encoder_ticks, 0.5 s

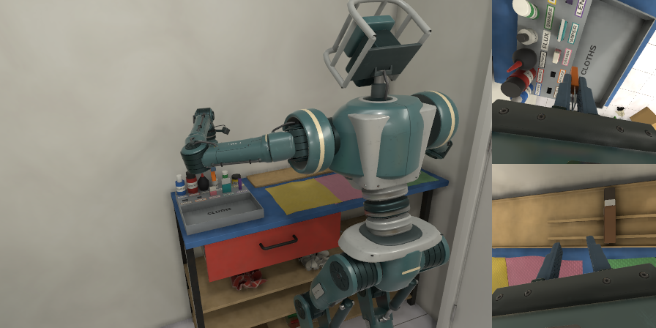R joints 37 45 -31 93 52 -76 15, 568 -306 90, 46 15 -88, 17 -98 -8, 40. L joints 70 62 -61 87 82 -102 -65, 479 399 180, -3 -3 -100, -100 -6 4, 11. Torso joints 386. Base. Camera -745 644 685, 88 -28 -37, -33 -94 -6
2463,2562,1699,3101,2645,1189,2218,40,2844,2756,1356,3038,2986,890,1314,11,386,0,0,2048

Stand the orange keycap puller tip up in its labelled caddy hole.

2538,2511,1656,2893,2583,1159,2210,40,2831,2720,1318,2856,2929,986,1116,9,387,0,0,2048
